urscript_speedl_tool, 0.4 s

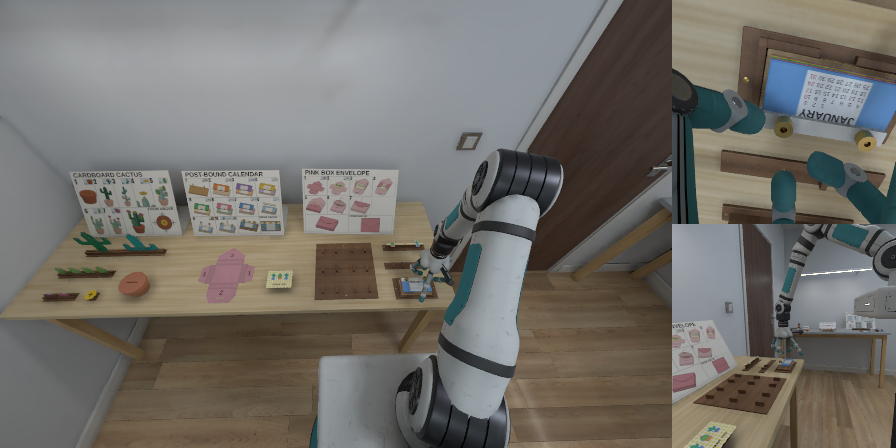R 351 870 499, 0 100 0, -75 0 67, 38, tips 0 -33 135, 112 -36 130, 14 20 133, -14 19 132, -112 -36 129. Base. Camera 936, 0 75 66, 100 0 0

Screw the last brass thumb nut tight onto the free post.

speedl(in_tool([-0.002, 0.001, 0.001, 0.00, -0.01, -1.97]), a=5)
rq_move(216)
set_thumb([0.000, 0.019, 0.001])
set_index([0.000, 0.000, 0.000])
set_middle([-0.005, -0.004, 0.001])
set_ring([0.004, -0.005, 0.000])
set_little([0.000, 0.000, 0.000])
set_base([0.000, 0.000, 0.000])
